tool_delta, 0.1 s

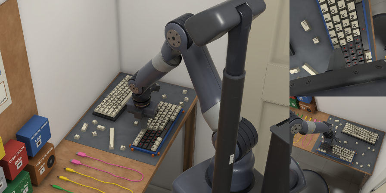R -20 1205 1444, 6 99 12, 92 0 -40, 0. Base. Camera 1252, -1 59 80, 100 2 0

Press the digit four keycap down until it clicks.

R499500511 B500500500
